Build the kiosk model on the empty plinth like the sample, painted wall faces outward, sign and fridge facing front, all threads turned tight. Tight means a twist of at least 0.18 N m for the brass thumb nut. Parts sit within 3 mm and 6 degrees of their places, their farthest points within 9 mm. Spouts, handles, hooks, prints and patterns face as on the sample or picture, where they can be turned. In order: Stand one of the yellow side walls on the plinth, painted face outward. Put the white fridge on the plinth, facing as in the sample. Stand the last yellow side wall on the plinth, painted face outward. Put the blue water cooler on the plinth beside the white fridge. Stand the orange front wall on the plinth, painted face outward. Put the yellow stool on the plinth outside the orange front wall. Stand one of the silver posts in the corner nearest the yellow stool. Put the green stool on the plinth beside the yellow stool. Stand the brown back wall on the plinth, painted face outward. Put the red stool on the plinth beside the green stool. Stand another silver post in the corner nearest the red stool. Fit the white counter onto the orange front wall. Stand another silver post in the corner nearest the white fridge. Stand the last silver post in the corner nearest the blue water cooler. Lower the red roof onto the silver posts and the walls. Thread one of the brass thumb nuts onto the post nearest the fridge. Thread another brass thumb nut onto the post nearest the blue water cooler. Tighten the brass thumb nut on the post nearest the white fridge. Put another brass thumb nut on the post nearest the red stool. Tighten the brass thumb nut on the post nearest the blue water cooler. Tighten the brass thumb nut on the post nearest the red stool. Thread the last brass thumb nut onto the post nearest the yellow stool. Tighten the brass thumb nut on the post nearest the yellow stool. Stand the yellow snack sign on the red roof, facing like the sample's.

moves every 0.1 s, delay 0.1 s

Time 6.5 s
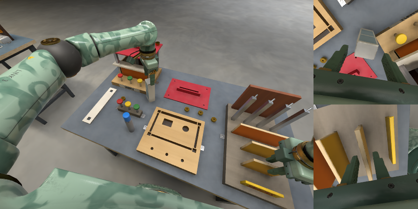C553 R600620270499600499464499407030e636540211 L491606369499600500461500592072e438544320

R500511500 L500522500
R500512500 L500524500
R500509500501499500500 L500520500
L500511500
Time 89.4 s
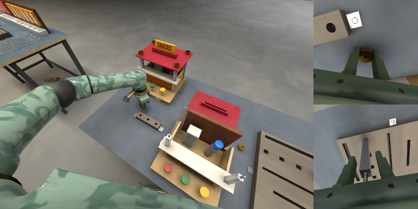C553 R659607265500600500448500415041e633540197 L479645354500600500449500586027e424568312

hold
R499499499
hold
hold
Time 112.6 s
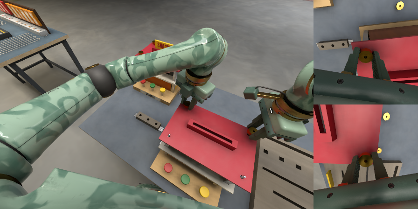C553 R574590289499600500529500596027e631550245 L528592317500600500561501421027e459559315

R500505500 L500501500500519500500
L499501500500515500500
hold
hold
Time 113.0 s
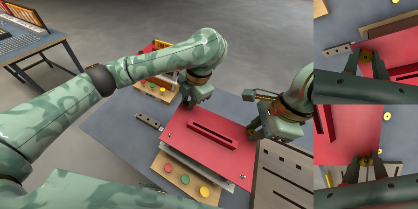C553 R574592289499600499529501596027e631550245 L528592317500600500544500410027e459559315

hold
R500500500501500500513
hold
hold
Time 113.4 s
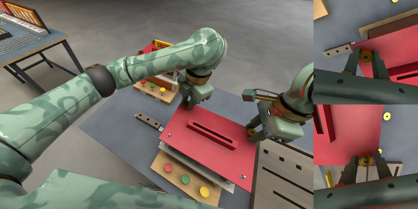C553 R574592289499600500529500596040e631550245 L528592317500600500544500410027e459559315

hold
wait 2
R501493499500502500500 L500501500500507500500
R503482499500504500500 L500501500500520500500e500498501
R509475499500511500500 L500501499500534500500e499497501
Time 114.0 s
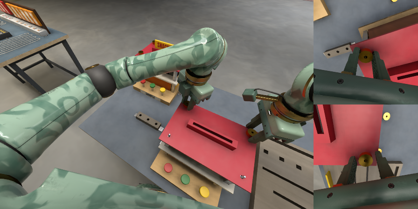C553 R575588288499600500531500595040e631548244 L528592317500600500531500405027e459558315

R518475499500521500500 L500501499500545500500e500501499
R526485498500530500500 L500501499500546500500e501500500
R530501497499535500500 L500501499500538500500
R529511498499533500500 L500501500500525500510
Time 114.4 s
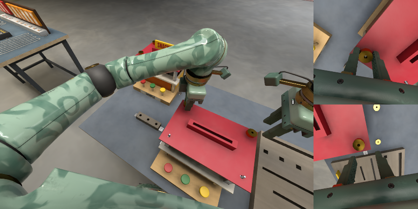C553 R583582288499600500562500578040e634542236 L529592317500600500475500403027e459558315

R522515499500525500500 L500500500500511500500
R513512499501515499500
R505506499500506499500
R500501499500501500500
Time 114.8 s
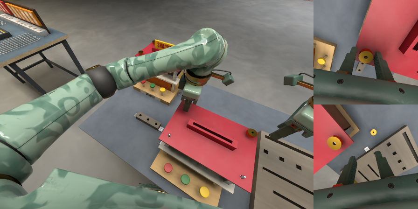C553 R591587287500600500584500554040e635542230 L528592317500600500460500409037e459559315

hold
hold
hold
hold
L499499500500486500500
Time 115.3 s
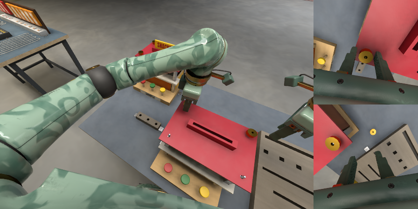C553 R591587287499600500584500554040e635542230 L529592317500600500460500408037e459559315

L499499500500470500500
L500499499500457500500
L500499499500449500500
L499499500500444500500e496483505
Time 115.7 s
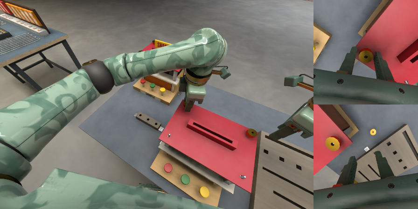C553 R591587287499600500584500554040e635542230 L528592317499600500520501402037e458552317

L499499500500444500500
L500500500500443500500
L500499500500443500500
L499499500500444500500
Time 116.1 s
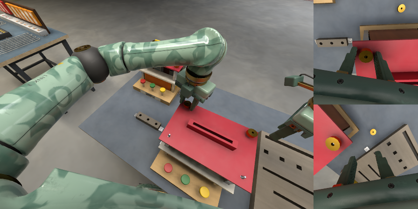C553 R591587287499600500584500554040e635542230 L528592317499600500582501442037e456544319

L499499500500444500500
L499499499500444500500e498484501
L500499499500444500500
L500500499500444500500
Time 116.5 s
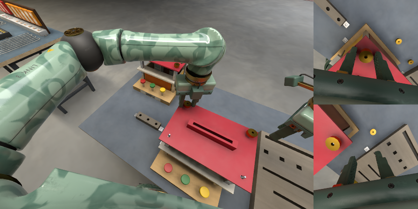C553 R591587287499600500584500554040e635542230 L528592317499600500594501534037e456536319

L499500500500444500500
L499499499500444500500
L500499499500443500500
L500499499500444500500
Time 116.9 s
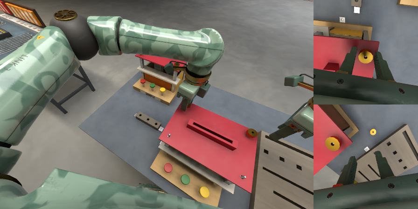C553 R591587287499600500584500554040e635542230 L528592317499600500535500594037e456527318

L500499500500444500500
L500499500500444500500
L500499499500444500500
L500499499500444500500
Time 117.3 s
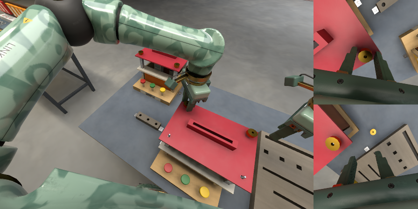C553 R591587287499600500584500554040e635542230 L528592317499600500461500592037e458518316

L500499500500445500500
L500499500500444500500
L499499499500445500500
L499499499500454500500
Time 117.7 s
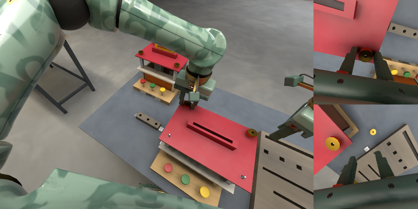C553 R591587287499600500584500554040e635542230 L528592317499600500402499522037e461509312

L500500500500466500500
L500500500500482500500
L500500499500494500500
L500499500
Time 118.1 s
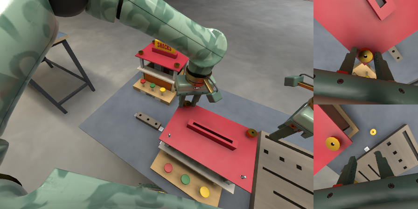C553 R591587287499600500584500554040e635542230 L528592317499600500401499489037e463506311

hold
L499499500500501499475
hold
L500499499500503500500
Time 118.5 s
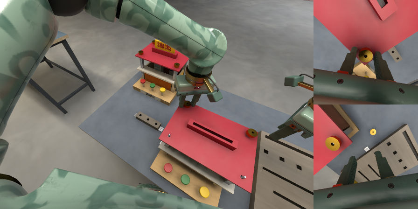C553 R591587287499600500584500554040e635542230 L527592317499600500401499490026e462506311

L500499499501515500500
L500499499500529499500
L500499499500542500500
L500500500500552500500
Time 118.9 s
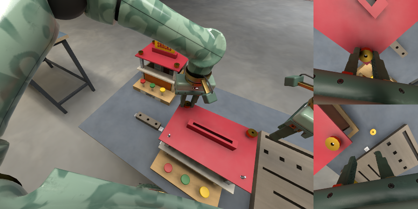C553 R591587287499600500584500554040e635542230 L528592317500600500402500521026e460510313

L500500500500555500500e492519508
L499500500500556500500
L499500499500556500500
L500501499500556500500
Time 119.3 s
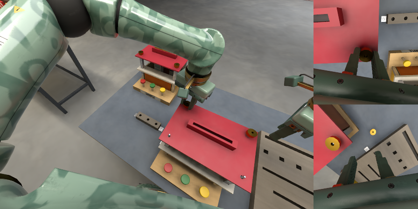C553 R591587287499600500584500554040e635542230 L528592317500600500461500592025e457520317

L500501500500556500500
L499501500500555500500
L499501499500555500500
L499501499500557500500
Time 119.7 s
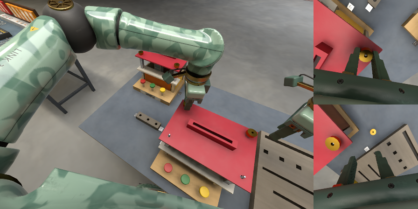C553 R591587287499600500584500554040e635542230 L528592317499600500543500590025e456529319

L500501499500557500500
L500501499500556500500
L500501499500556500500
L499501499499556500500
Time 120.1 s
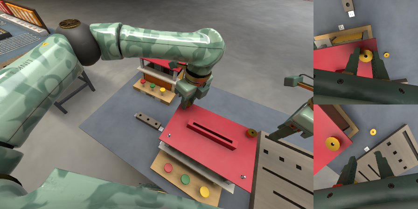C553 R591587287499600500584500554040e635542230 L528592317499600500593501536025e456537319

L499501499500556500500
L500501499500557501500
L500501499500556501500
L499501499500557501500
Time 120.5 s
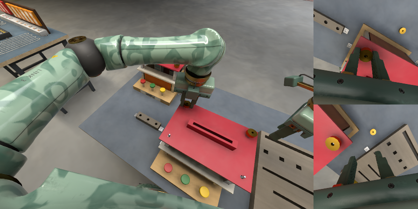C553 R591587287499600500584500554040e635542230 L528592317499600500582501443025e456545319

L499501499500556500500e503522496
L499501500500557500500
L500501500500556501500
L500501499500554501500
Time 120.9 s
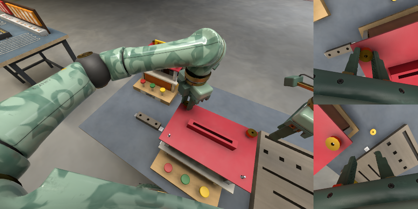C553 R591587287499600500584500554040e635542230 L528592317500600500521500402025e458554317

L500501499500546500500e505517494
L500501499500534500500
L500501499500519500500
hold
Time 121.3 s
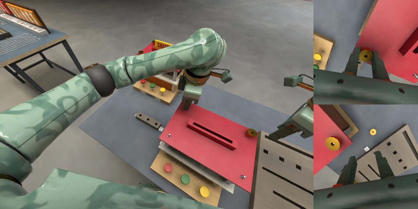C553 R591588287499600500584500554040e635542230 L528592318500600501460501408025e459559315

L500501499500501500500
hold
L500501499500500500512
L500500499
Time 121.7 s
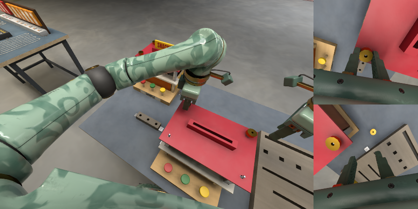C553 R591588287499600500584500554040e635542230 L528592318500600501459501409025e459559315

L500500499500497500500
L500499499500485500500
L500499499500471500500
L500499499500457500500
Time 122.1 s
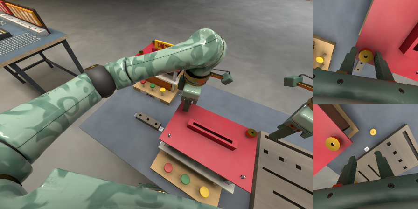C553 R591588287499600500584500554040e635542230 L528592317500600501480501402037e458557316

L500499499500448500500e497483505
L499499500500444500500
L499499500500443500500
L500499499500443500500
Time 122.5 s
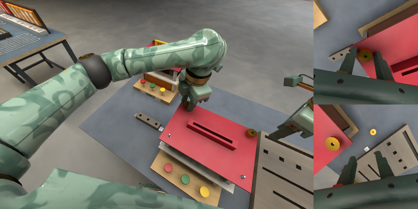C553 R591588287499600500584500554040e635542230 L528592317499600501559501420037e457548318

L500499499500444500500e498483503
L500499500500443500500
L499500500500443500500
L499499499500443500500
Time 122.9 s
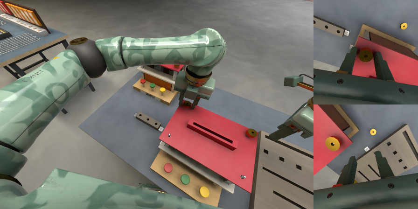C553 R591587287499600500584500554040e635542230 L528592317499600500598501482037e456540319

L500499499500444500500
L500499500500444500500
L500499500500443500500
L500499499500443500500
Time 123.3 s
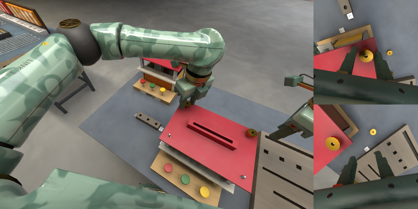C553 R591587287499600500584500554040e635542230 L528592317499600500577501563037e456531319

L500499499500443500500
L500500500500443500500
L500500500500444500500
L500499500500444500500
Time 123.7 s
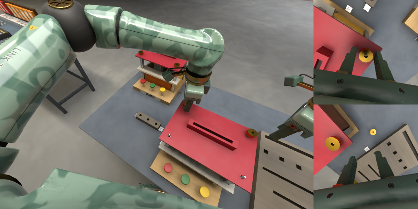C553 R591587287499600500584500554040e635542230 L528592317499600500491500600037e457522317

L500499499500443499500
L499499499500444499500
L499499499500445500500
L500499500500455500500
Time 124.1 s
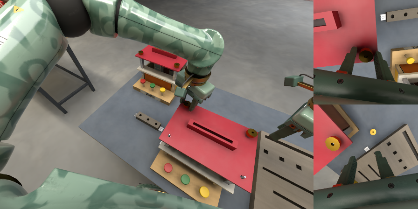C553 R591587287499600500584500554040e635542230 L528592317500600500425500566037e459513314

L500499500500466500500
L500499500500482500500
hold
hold
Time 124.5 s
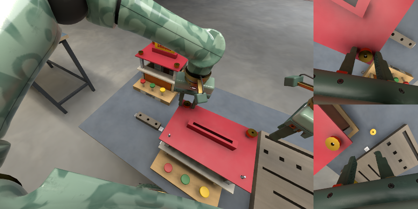C553 R591587287499600500584500554040e635542230 L528592317500600500404499529037e461509313

L500500499500500500475
L500500499499502500500
L500500500499514500500
L499500500500529500500
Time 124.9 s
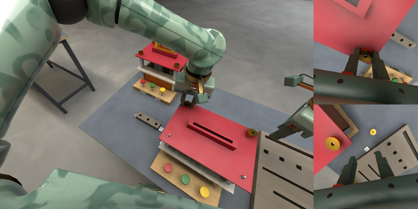C553 R591587287499600500584500554040e635542230 L528592317499600500406500533026e460511314

L499500499500543500500
L500501499500552500500
L500501500500556500500
L499501500500557500500
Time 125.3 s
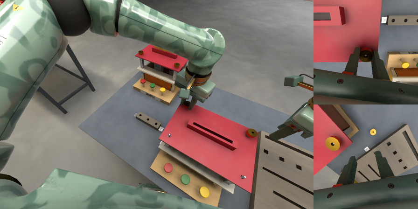C553 R591587287499600500584500554040e635542230 L528592317499600500447500585025e458519317

L499501500500557500500
L500502499500557500500
L500502499500556500500
L499502499500557500500
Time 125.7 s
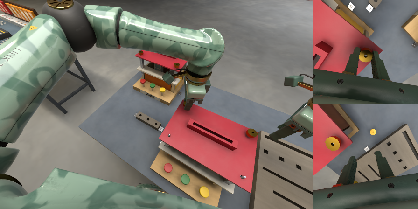C553 R591587287499600500584500554040e635542230 L528592317499600500531500595025e456528319

L499502500499557500500
L499502500499557500500
L499502499500556500500
L500502499500557500500
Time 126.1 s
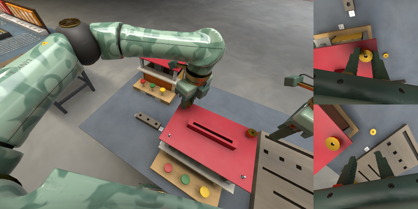C553 R591587287499600500584500554040e635542230 L528592317499600500596501528025e455537319

L500502499500557500500
L500502499500557500500
L499502499500558500500
L499502500500557500500
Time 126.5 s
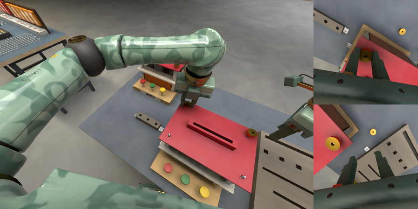C553 R591587287499600500584500554040e635542230 L528592317500600501583501445025e456545319

L500502500500557500500
L500502500500556501500e505522495
L500502499500557500500
L500502499500555500500
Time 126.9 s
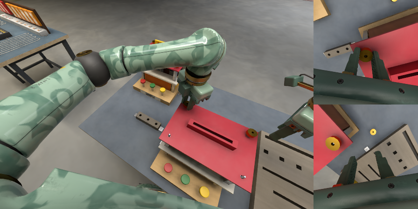C553 R591587287499600500584500554040e635542230 L528592317500600500512500401025e457554317

L499502499500546500500
L499501500500535500512
L500501500500519500500
L500500499500504500500
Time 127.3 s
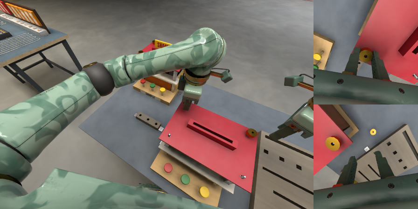C553 R591587287499600500584500554040e635542230 L528592317500600500461500408037e458559315

L500499499500486500500
L500499499500470500500e499492502
L500500499500456500500
L499500499500447500500
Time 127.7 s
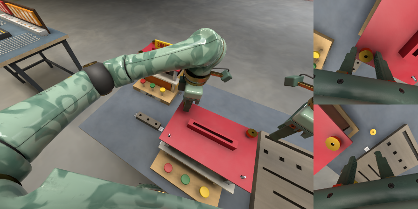C553 R591587287499600500584500554040e635542230 L528592317500600500490500401037e458555316

L499499500500443500500
L500499500500442500500
L500499500500442500500e498482503
L500499499500442500500
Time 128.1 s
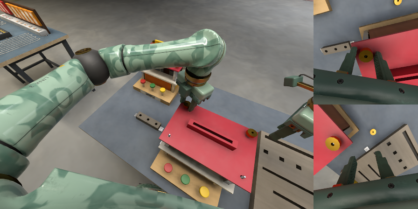C553 R591588287499600500584500554040e635542230 L528593317499600501569501428037e456546318

L499499499500442500500
L499499500500443500500
L500499500500443500500
L500499500500442500500
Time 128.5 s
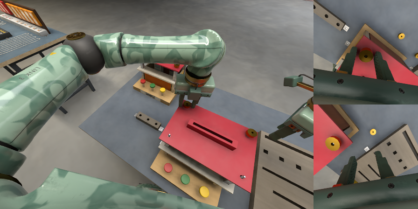C553 R591588287499600500584500554040e635542230 L528593317499600501600501508037e456537319

L500499499500442500500
L500500499500442500500
L500500499500443500500
L500499500500443500500
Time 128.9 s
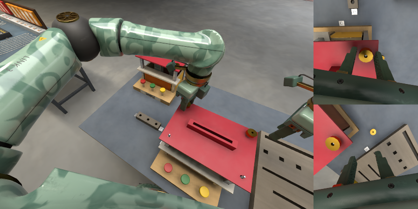C553 R591588287499600500584500554040e635542230 L528593317499600500547501588037e457528318

L500499500500442499500
L499499499500444499500
L499499499500453500500
L500499500500465500500
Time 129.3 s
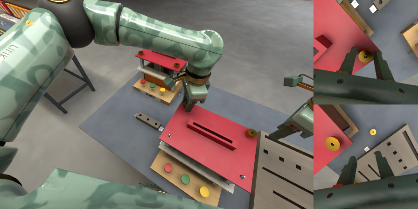C553 R591588287499600500584500554040e635542230 L528593317499600500475500597037e458519317

L500499500500481500500
hold
hold
L500500499499500500475
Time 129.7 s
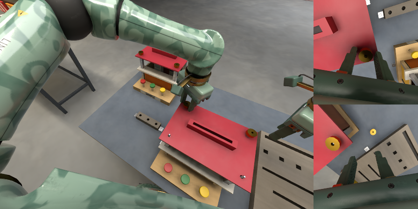C553 R591588287499600500584500554040e635542230 L528593318499600500452500588037e458518316

L500500499499502500500
L500500499500514500500
L500500499500528500500
L500501500500541500500
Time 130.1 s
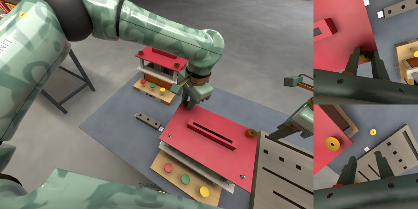C553 R591588287499600500584500554040e635542230 L528593317499600500466500594025e458520317

L500501500499549499500
L499501500499552499500
L500501499500553500500
L500501499500554500500
